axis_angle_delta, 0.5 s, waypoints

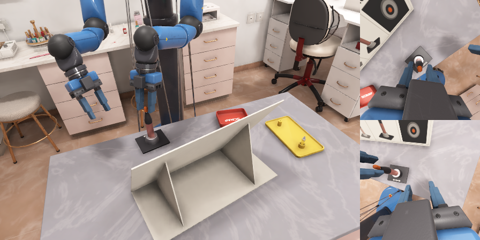R 570 -59 179, 26 40 -88, 84 -54 0, 46. L 514 81 162, 28 -8 -95, -30 -95 -1, 36. Base. Camera 1146 339 630, -76 -17 -62, -16 98 -7

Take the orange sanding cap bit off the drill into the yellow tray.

right position: 0.0 0.0 0.0
left position: -0.1 -0.1 -0.1; gripper: 0.0
base: 0.0 0.0 0.0
